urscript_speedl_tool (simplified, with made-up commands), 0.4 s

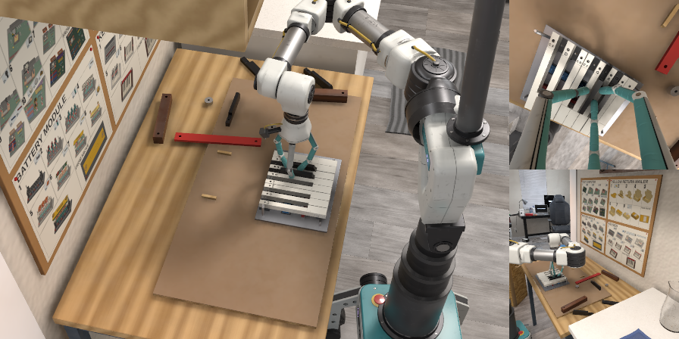R 86 1453 1211, 0 100 0, 23 0 97, 23, tips 0 -18 200, 15 9 199, -15 9 199. Base. Camera 1513, -1 77 64, 100 1 0

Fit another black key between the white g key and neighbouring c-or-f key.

speedl(in_tool([-0.003, 0.108, -0.064, 0.00, 0.00, 0.18]), a=5)
rq_move(219)
set_thumb([0.000, 0.000, 0.000])
set_index([0.003, 0.001, 0.002])
set_middle([-0.003, 0.001, 0.002])
set_base([0.000, 0.000, 0.000])
